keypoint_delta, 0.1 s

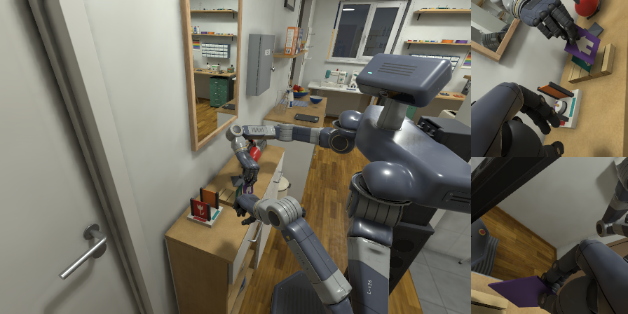R 75 570 775, -12 94 -31, 73 -13 -67, 0, tips 15 39 124, 24 52 126, 6 54 125, -10 40 59, -21 40 53. L 43 546 542, -36 92 16, 25 26 -93, 16, tips 15 -31 124, 24 -62 125, 6 -62 125, -10 -40 66, -22 -39 59. Base. Camera 712, 2 49 87, 100 -3 0

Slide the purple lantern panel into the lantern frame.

R498485489503504511499503506t501508498i499495497m500496498r500501498l500501499 L500500500t500500500i500500500m500500500r500500500l500500500 B500500500
